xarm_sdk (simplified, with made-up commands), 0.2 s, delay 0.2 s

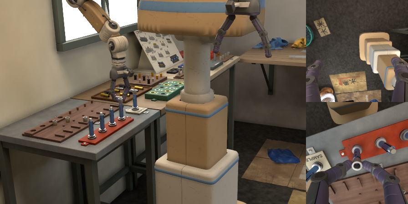R -20 -383 99, 0 -2 -100, 97 -25 0, 16, tips 0 -16 146, 0 16 147. L 294 285 415, 0 0 -100, 0 -100 0, 126, tips 0 75 146, 0 -74 147. Base. Camera 1383 713 641, -79 -53 -30, -54 84 -3
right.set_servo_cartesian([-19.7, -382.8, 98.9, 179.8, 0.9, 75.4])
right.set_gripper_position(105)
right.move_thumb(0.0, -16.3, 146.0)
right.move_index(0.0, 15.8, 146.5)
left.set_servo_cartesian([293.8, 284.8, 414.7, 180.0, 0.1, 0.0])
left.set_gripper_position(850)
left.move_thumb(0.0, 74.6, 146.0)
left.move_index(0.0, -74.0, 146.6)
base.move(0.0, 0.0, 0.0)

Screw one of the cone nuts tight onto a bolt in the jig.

right.set_servo_cartesian([-18.9, -381.9, 99.5, 179.0, 0.2, 26.4])
right.set_gripper_position(5)
right.move_thumb(0.0, -10.6, 144.1)
right.move_index(0.0, 7.9, 143.2)
left.set_servo_cartesian([293.7, 285.0, 414.7, 179.9, 0.0, 0.0])
